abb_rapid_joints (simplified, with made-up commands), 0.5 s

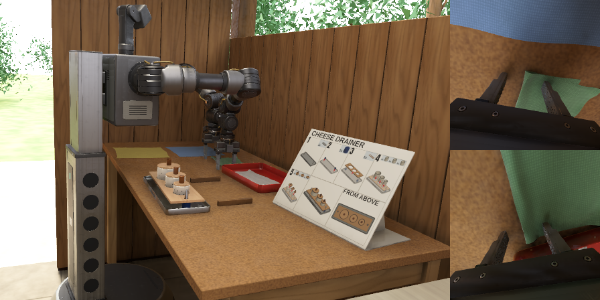R joints 93 14 -118 100 -63 -2 -84, 486 -124 14, 0 0 -100, 98 -19 0, 64. L joints 94 7 -121 86 -59 6 69, 534 90 14, 0 0 -100, 98 -19 0, 65. Torso joints 718. Base. Camera -469 -1709 458, 50 84 -19, 86 -50 6
T_ROB_R: MoveAbsJ [92.8,14.3,-117.9,100.4,-62.9,-2.1,-84.1], v10, fine, tool0;
T_ROB_R: g_MoveTo 64.4;
T_ROB_L: MoveAbsJ [93.9,6.8,-121.1,86.1,-59.5,5.9,68.6], v10, fine, tool0;
T_ROB_L: g_MoveTo 65.0;
Set_torso [717.5];
Set_base [0.0,0.0,0.0];

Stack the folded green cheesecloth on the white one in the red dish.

T_ROB_R: MoveAbsJ [92.7,14.3,-117.9,100.4,-62.9,-2.1,-84.1], v10, fine, tool0;
T_ROB_R: g_MoveTo 58.4;
T_ROB_L: MoveAbsJ [93.8,6.9,-121.1,86.4,-59.5,5.6,68.8], v10, fine, tool0;
T_ROB_L: g_MoveTo 59.0;
